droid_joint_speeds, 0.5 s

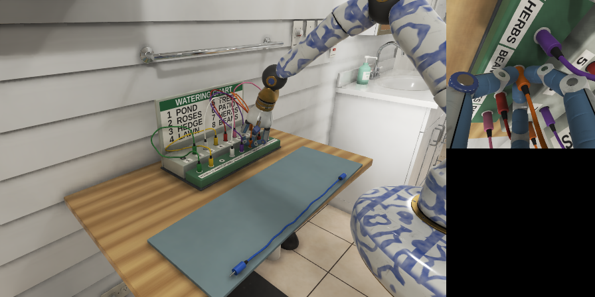R joints 16 43 29 95 -37 30 20, 642 50 54, 34 4 -94, 92 21 34, 8, tips 0 -11 144, 10 7 146, -11 5 146. Torso joints 516. Base. Camera -53 631 446, 76 -50 -42, -56 -83 -1

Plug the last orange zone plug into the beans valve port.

[0.01, 0.00, 0.02, 0.00, -0.02, 0.01, 0.01, 0.76, 0.000, -0.068, 0.028, 0.078, 0.045, 0.044, -0.079, 0.046, 0.045, 0.001, 0.000, 0.000, 0.000]
